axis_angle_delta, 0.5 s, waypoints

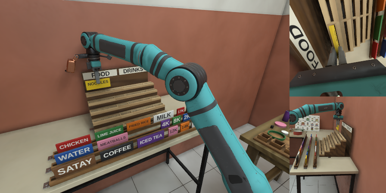R 699 602 220, 0 0 -100, -96 -29 0, 7. Base. Camera -137 458 463, 91 -15 -40, -17 -99 -2

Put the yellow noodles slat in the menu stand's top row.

position: 0.1 0.2 -1.4; rotation: -0.44 0.70 -0.56 0.6; gripper: 0.0
base: 0.0 0.0 0.0
